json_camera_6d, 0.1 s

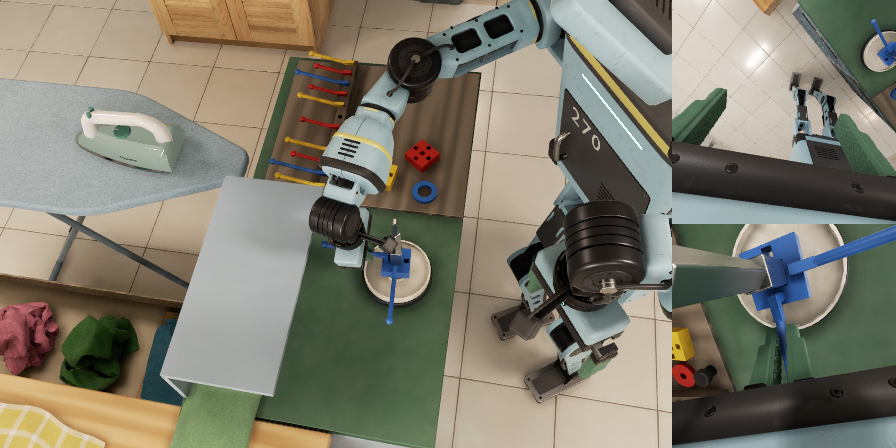R 64 58 1370, 32 32 89, -16 95 -28, 7. L 277 124 828, 10 49 87, -37 -79 49, 110. Base. Camera 1323, -10 -49 -87
{"right": {"position": [0.064, 0.058, 1.370], "rotation": [0.935, 0.050, -0.352, -0.158, 0.945, -0.285], "gripper": 0.007}, "left": {"position": [0.277, 0.124, 0.828], "rotation": [-0.926, 0.364, -0.102, -0.365, -0.791, 0.491], "gripper": 0.110}, "base": [0.000, 0.000, 0.000]}

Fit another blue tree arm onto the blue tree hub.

{"right": {"position": [0.063, 0.060, 1.373], "rotation": [0.935, 0.049, -0.352, -0.157, 0.946, -0.285], "gripper": 0.000}, "left": {"position": [0.277, 0.124, 0.828], "rotation": [-0.926, 0.364, -0.102, -0.365, -0.791, 0.491], "gripper": 0.110}, "base": [0.000, 0.000, 0.000]}
